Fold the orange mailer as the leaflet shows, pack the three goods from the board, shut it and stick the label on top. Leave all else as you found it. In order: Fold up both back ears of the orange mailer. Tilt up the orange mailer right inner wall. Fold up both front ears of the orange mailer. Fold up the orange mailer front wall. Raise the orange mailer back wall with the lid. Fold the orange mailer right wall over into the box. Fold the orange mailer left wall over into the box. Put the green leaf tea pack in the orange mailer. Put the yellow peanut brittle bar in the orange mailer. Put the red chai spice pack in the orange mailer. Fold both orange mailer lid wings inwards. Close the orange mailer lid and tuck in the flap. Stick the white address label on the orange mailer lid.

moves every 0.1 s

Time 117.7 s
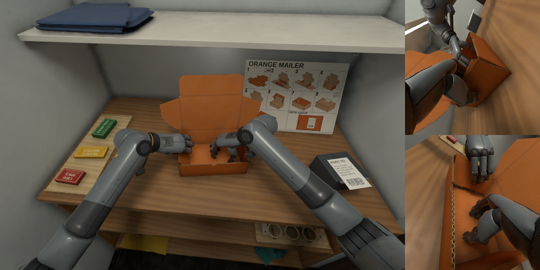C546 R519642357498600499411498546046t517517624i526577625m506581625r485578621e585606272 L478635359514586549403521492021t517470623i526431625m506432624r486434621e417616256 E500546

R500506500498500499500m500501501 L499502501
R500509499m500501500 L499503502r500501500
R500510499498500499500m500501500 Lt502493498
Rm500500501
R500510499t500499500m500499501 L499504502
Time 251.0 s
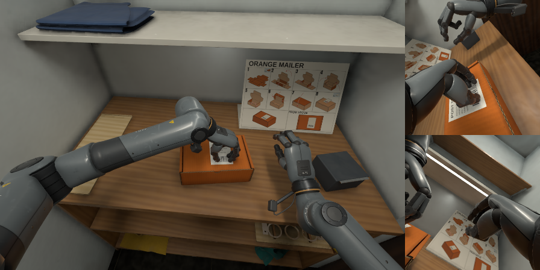C546 R557603342494538592497407538016t517531623i525563625m506563625r487540567e603601209 L516623343500600501401500484024t516474624i525433624m506433625r487460567e416583296 E500546

L499506500
L499498500t501498500
L499490506
L499484515
L498487526t500501499
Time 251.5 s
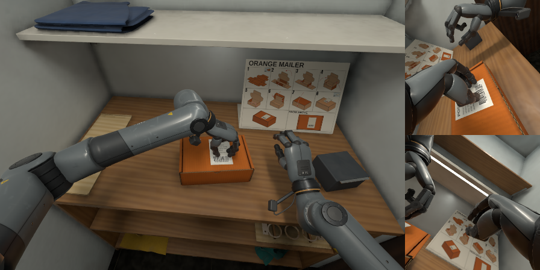C546 R557603341494538592497407538016t517531623i525563625m506563625r487540567e603600208 L516619346500600500401500484023t517473624i525433624m506433625r487460567e417581297 E500546

R500500500 L497494538
L498502539
L499508530
L499511517
L499511507
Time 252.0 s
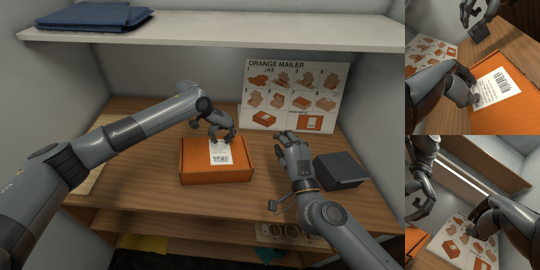C546 R557603341494538592497407538016t517531623i525563625m506563625r487540567e603600208 L515621361500600500401500484024t517474623i525433624m506433625r487460567e425578301 E500546

L499511501
L500510500
L499510500m500499500
Lt500500501
hold
hold
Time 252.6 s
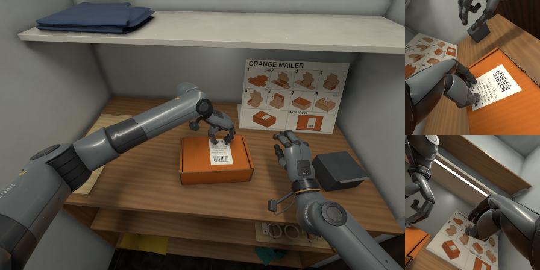C546 R557603342493538592497407538016t517531623i525563625m506563625r487540567e603601209 L515623362500600501401500484023t517473623i525433624m506433624r487460567e425579301 E500546

Lt499500501
hold
Lt499502501i500499500m500499500
L494501498t499509500i501493500m500493500
L484486494t499517500i501488500m500488500e481493497
L473474490t500520500i501489500m500488500
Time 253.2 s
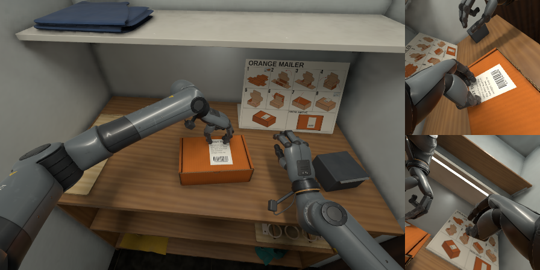C546 R557604341493538592497408538016t517531623i525563625m506563625r487540567e603601207 L510619360500600500401500484042t516483624i526425625m506424624r487460567e421578299 E500546

L464471486t500509500m500493500
L456477482t501501500
L452482481i500499500
L450485480
L449486480t500499500
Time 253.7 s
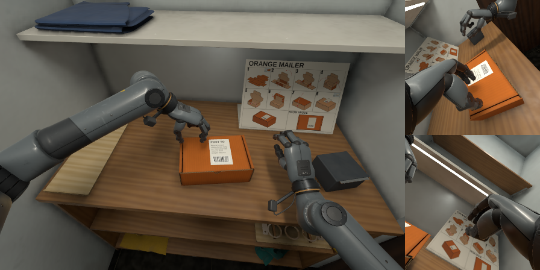C546 R557604341493538592497407538016t517531623i525563625m506563625r487540567e603601208 L486608350501600501401501484051t517487624i527420625m506420624r487460567e401574290 E500546

L448486480t500499500
L449485480
L463489484e475485476
L483495492
hold
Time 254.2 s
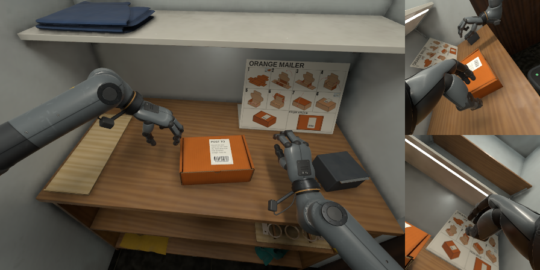C546 R557603342494538592497407538016t517531623i525563625m506563625r487540567e604601208 L469603343501600500401501484050t517487624i527420625m506420624r487460567e386568277 E500546

L500500501
Lt500501500i500499500m500499500
R503496501t500494501i501506500m500506500 L495496497t500506500i501494500m500494500
R509490503t500488501i501512500m500512500 L490491494t500512500i501488500m500488500
R514487504t500483500i502516500m500516500 L486488492t500514500i501486500m500486500
